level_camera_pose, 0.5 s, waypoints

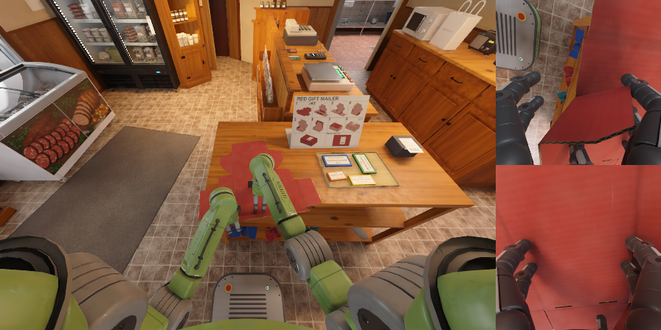R 53 728 377, 0 100 0, 1 0 -100, 120, tips 18 -68 146, 18 68 146, -18 68 146, -18 -68 147. L -71 723 279, 3 98 20, -24 -19 95, 102, tips 19 62 146, 18 -56 147, -18 -57 147, -18 57 147. Base. Head 0 52. Camera 1603, 0 78 62, 100 0 0
R513682344500600500501500400120t500500500i500500500m500500500r500500500 L482681320503598520476481595102t500500500i500500500m500500500r500500500 B500500500 E500500

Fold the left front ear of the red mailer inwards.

R513687343500600500499500400105t500501500i500492502m500488503r500508502 L482672319503598519476482595087t499496501i500512500m500514500r500486500
